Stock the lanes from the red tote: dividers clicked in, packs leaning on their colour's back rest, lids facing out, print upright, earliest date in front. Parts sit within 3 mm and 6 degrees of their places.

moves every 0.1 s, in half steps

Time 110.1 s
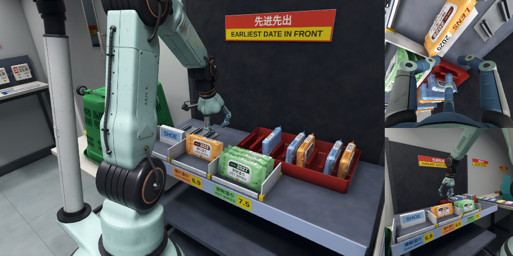C525 R517603468515595527543469585040t500472646i524514646m476514645e474493387

R616500461490456503500t500498501i501501501m498501501
R617500459489454501500t500499501m498501501
R617500459489454501500
R617500459491454500500
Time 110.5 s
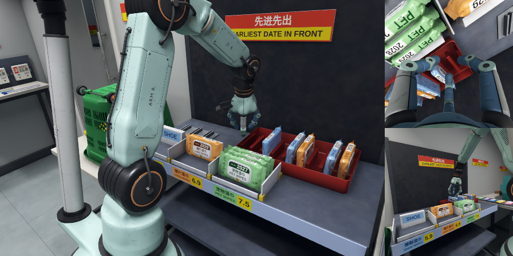C525 R543603459504597523514477596041t500471647i524514646m475515646e483496393

R617500459490454499500
R617502459489454497500
R615502460489454497500
R617500459489456497500
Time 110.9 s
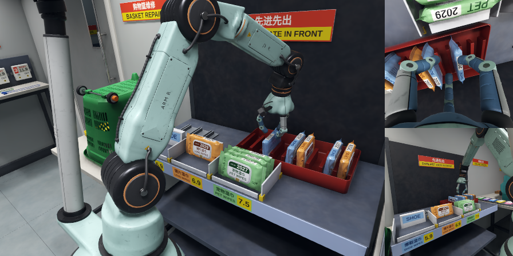C525 R568603449497599515480484597042t500471647i524514646m475515646e499504399

R615500460488456495500
R615502460490456494500
R616502461490454494500
R618500461492454493500
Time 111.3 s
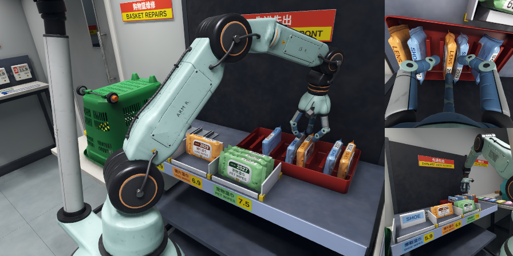C525 R593603440496600506448493585042t500471647i525514646m475515646e516517401

R613500461492456493500
R607502462493458492500
R598504467493462492500
R573510476496472493500
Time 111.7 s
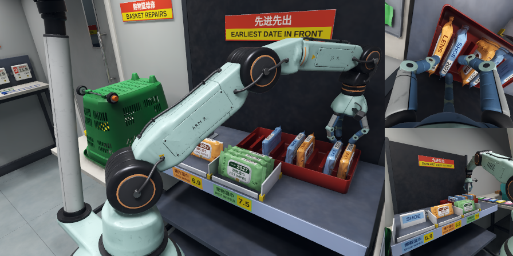C525 R616604431499600500425499566042t500471647i525514646m475515646e533535401

R547516486497482495500
R523516492
R508514498
R501508502
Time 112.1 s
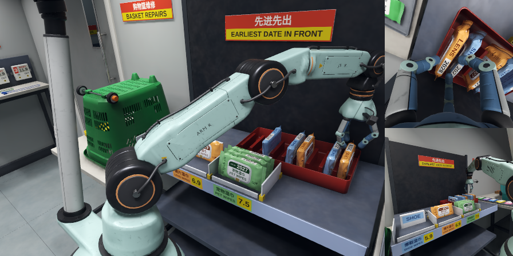C525 R620607429501600499422501562042t500471647i525514646m475515646e538542401

R499504503
hold
R500502500
hold
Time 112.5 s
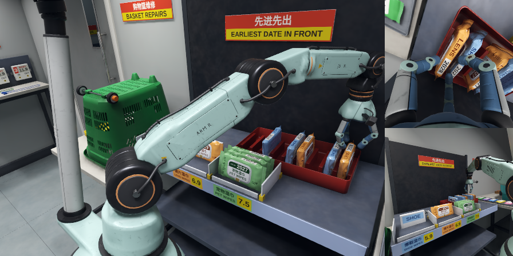C525 R620607430501600499422501562042t500471647i525514646m475515646e538542401

hold
R496512502
R492524502
R494534501
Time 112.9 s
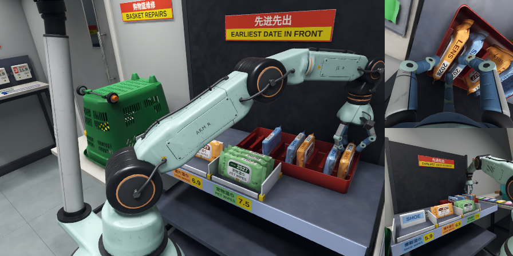C525 R619611430501600499422501562042t500471647i525514646m475515646e537541401

R496540502
R499544503
R500540500
R500528500
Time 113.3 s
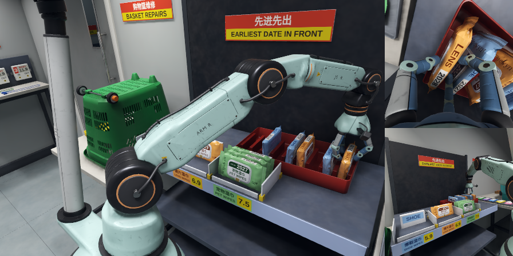C525 R619620430501600499422501562042t500471647i525514646m475515646e537542401

R500518500t500504500i497498500m504498500
R500508500
R500504500
Rt500507497i492495497m507496497
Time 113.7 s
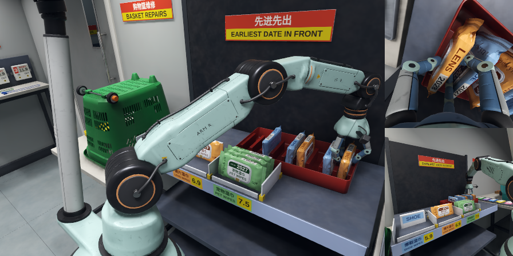C525 R619621430501600500422501562035t500475647i522513647m478513646e538543402

Rt500513495i485491493m514491493
Rt500514494i484491492m515491492
Rt500509497i490494496m509494496
Rt500504499i498498500m503498500
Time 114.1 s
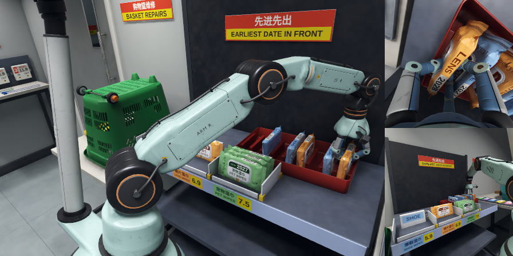C525 R619622430501600500422501562015t500483644i511508642m488508642e538543402

R500498500t500500501i503500502m498500502
R500486500t500500501i504501502m497501502
R500470500
R500438500t500501500i502500501m498500501
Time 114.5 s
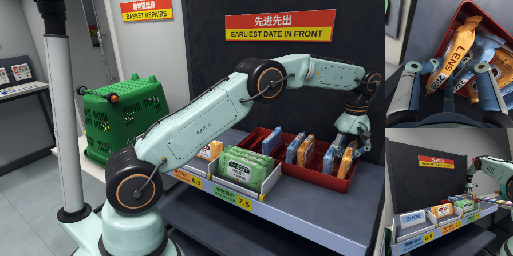C525 R619617430501600500422501562023t500479646i515510645m484510645e537542401

R500408500m498500501
R499394498t500501500i502499501
R497394499
R480414504500506500500
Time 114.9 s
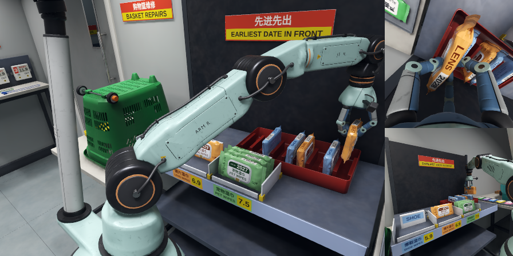C525 R618595430501600500422501563025t500478647i517511646m483511646e536540400

R457436512500516500500i501499500m499499500
R423460522500528500500
R397480529500538500500
R383492532500542500500
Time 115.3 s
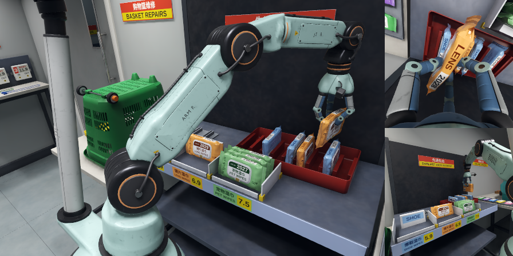C525 R604588435502600500435501576026t500478647i517511646m482511646e522522401

R381496533501544502500
R383500532499544503500
R381500533499544503500
R380500534501544502500i501500500
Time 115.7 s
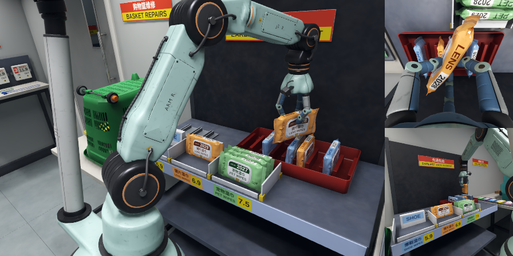C525 R575587443502600500468501595026t500478647i517511646m482511646e503507400

R379500532501544502500
R380500531501544502500
R383498532499544503500
R384498534499544503500
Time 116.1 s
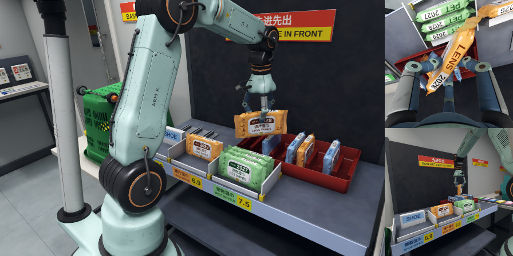C525 R548587451502600500500500600027t500478647i518511646m482511646e487498395

R382500535501544502500
R383500532501544502500
R381500533501544502500
R382500535501544502500
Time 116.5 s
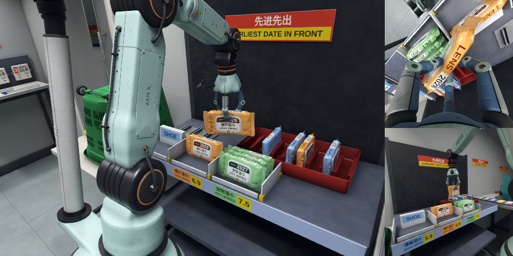C525 R522587458502600500533499594027t500478647i518511646m482511646e477494390

R382500535501544502500
R391512530501542502500
R400530530502538504500
R430554522500526504500
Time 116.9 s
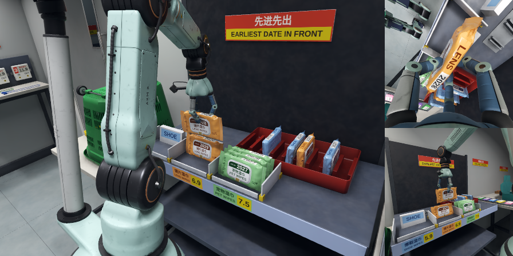C525 R500592465502600501559498581027t500478647i518512646m482511646e474493388

R462576514499514503500
R483576507501506502500
R495560503
R500540500
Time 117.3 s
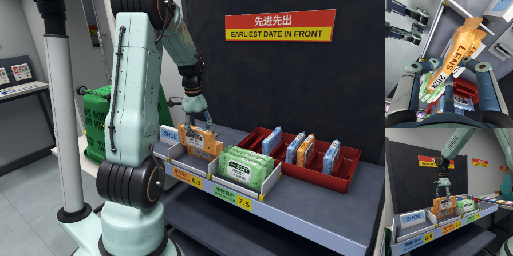C525 R496605466501600500562499578027t500478647i518512646m482511646e476495395

R502524499
R502510499500500500500
R500504500
R500502500
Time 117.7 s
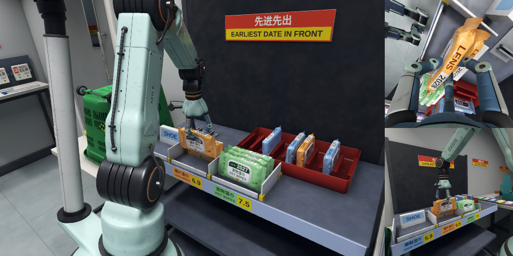C525 R496609466501600501562499578027t500478647i518512646m482511646e476496397

hold
hold
hold
R500502500
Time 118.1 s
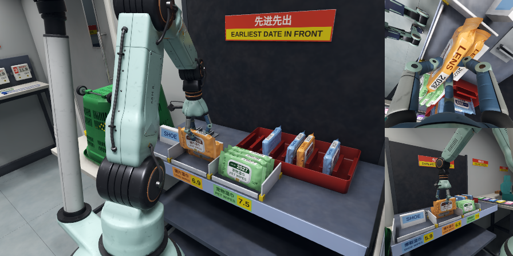C525 R496609466501600501562499578027t500478647i518512646m482511646e476496397

R498514501498500501500
R498528501
R498540501498498501500
R501548502498498501500
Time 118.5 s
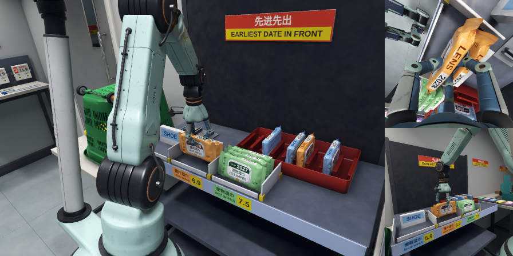C525 R496616466500600499561501579027t500478647i518512646m482511646e477498400

R502540504
R503526505498500501500
R502514504
R501508502i500499500m499500500
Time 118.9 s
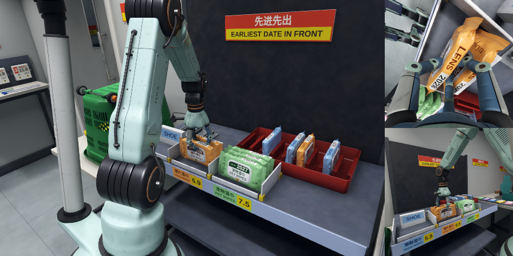C525 R497621466500600498561502579027t500478647i518511646m482511646e479500405

R499504498t500499499i502500500m497501500
R498500496t500494500i506502501m494503501
Rt500491500i509504501m492504501
R498500496t500492500m492504501
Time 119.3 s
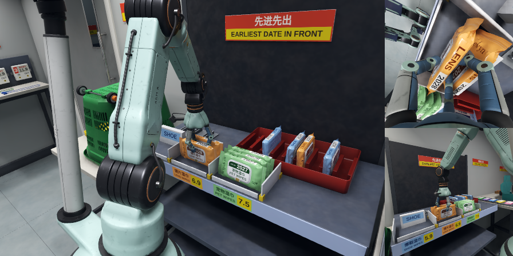C525 R496621466500600498561501579036t500473647i522513647m478513646e479500405

R495498496505500497500i507504500m494503500
R496494497511500494500t500499500m496503500
R500484500515502490500i502501500m497502500
R504476503519502485500i499500500m500501500
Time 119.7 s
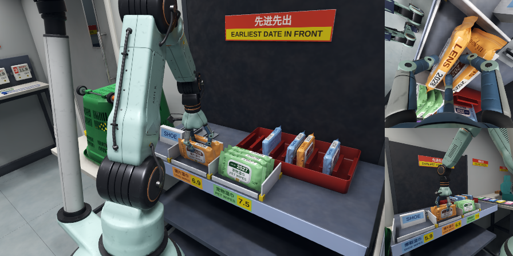C525 R496619466506600507562491578048t500469647i528516647m471517647e477498401

R506472506522502481500m501499500
R506474506523500480500
R508482510523500480500
R508486511521500484500
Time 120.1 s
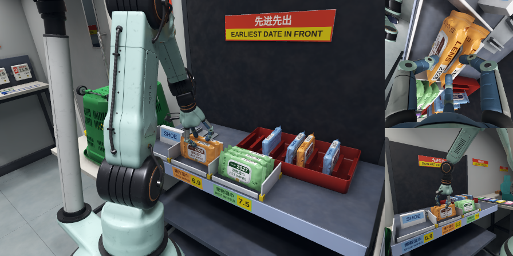C525 R498614468520595524559469575046t500469647i527516647m473516647e474494392

R509492513513500491500
R510498515
R508500511
hold
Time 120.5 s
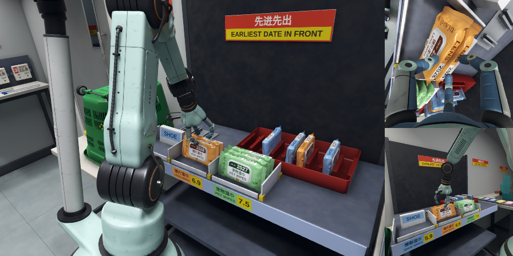C525 R500613471522594527558465573046t500469647i527516647m473515647e474494392

R497500495
R492500490
R492500489
R493500492
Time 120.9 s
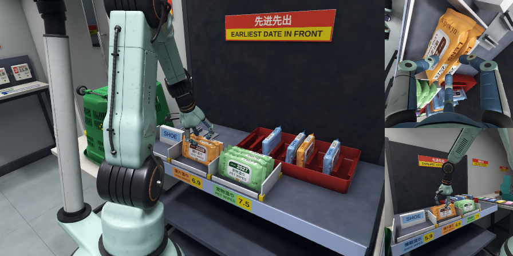C525 R498613469522594527558465573046t500469647i527516647m473515647e474494390

hold
R499500498
hold
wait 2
R500486500
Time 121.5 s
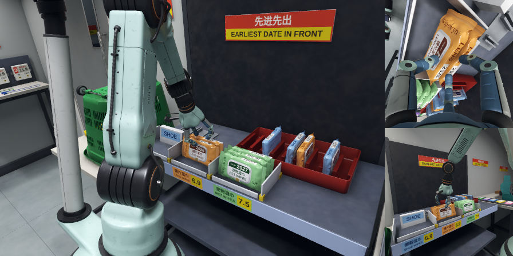C525 R498613469522594527558465573046t500469647i527516647m473515647e473494390

R502468499500498500500
R511454499498494501500
R526450497498488501500t500502500i499499500m501500500
R554466491495476503500t500505498i494496498m506497498
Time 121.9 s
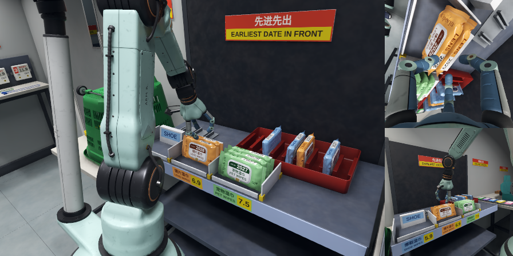C525 R501605468521594528555466576046t500470647i527516647m473515647e472492384

R581484485491464505500t500501500i499499500m501500500
R600496482491454505500i499500500m501499500
R607500482490450503500
R608500481489448501500
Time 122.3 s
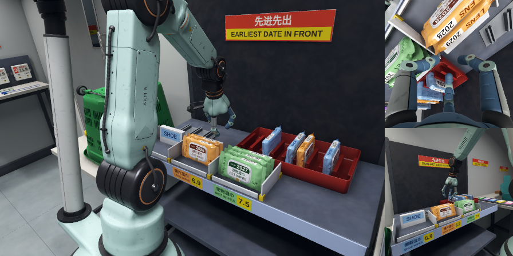C525 R521603464509596526530473592042t500471647i524514646m475514646e475493388

R608500481488448500500
R608500481488448500500
R608500481488448500500
R609500483487448498500
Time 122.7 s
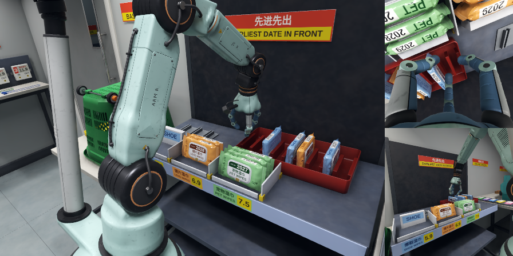C525 R544603459499598519493481598042t500471647i524515646m475514646e488499397

R608500481488450495500
R605500483490450494500
R607500482490450494500
R607502482489450492500
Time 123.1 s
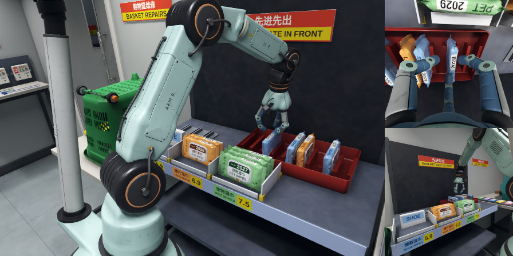C525 R568602455496599509456490589042t500471647i524515646m475514646e503508403

R606502481491450491500
R598502483491452491500
R590504485493458492500
R568510490494468494500
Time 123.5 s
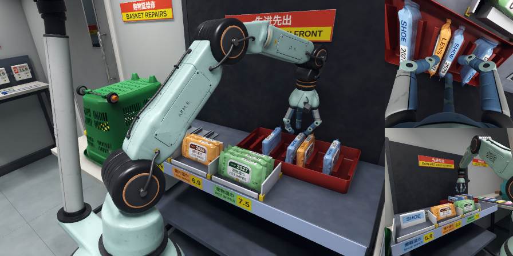C525 R589603451499600501427498569042t500471647i524515646m475514646e517520407

R542518493497480495500
R519518497
R504514500499498498500
hold
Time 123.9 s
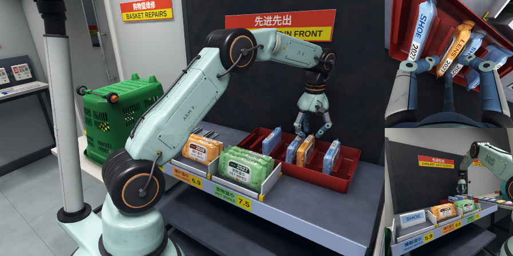C525 R595607450501600500421501562042t500471647i524515646m475514646e521524408

R498504501
R500502500
hold
hold
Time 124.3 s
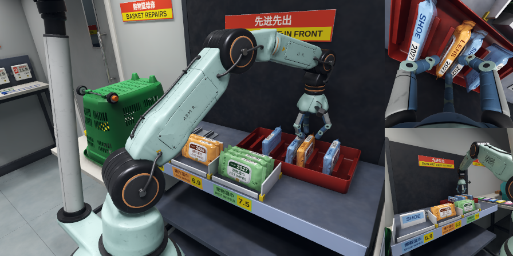C525 R595607450501600499421501562042t500471647i524515646m475514646e521525408

R493510504498500496500
R486522508496500493500
R488534507496500493500
R495544503
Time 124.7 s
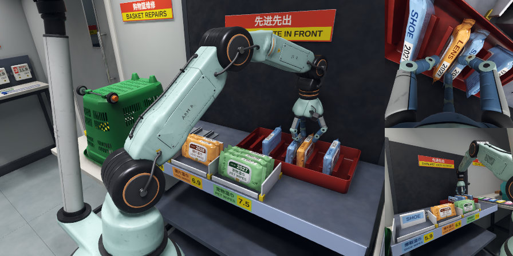C525 R593613451505600497421506561042t500471647i524515646m475514646e519524409

R500548500
R502542499
R502530499
R499520498t500505500i497498500m504498500
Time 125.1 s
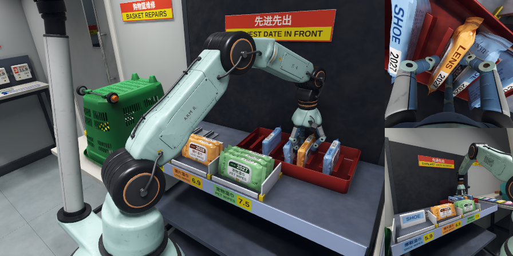C525 R593621451505600497421506561042t500471647i524515646m475514646e521526411

R500510500t500507498i493495498m508496498
R500506500t500504500i497498500m503499500
Rt500508497i491495496m509495496
Rt500513495i484491493m515491493
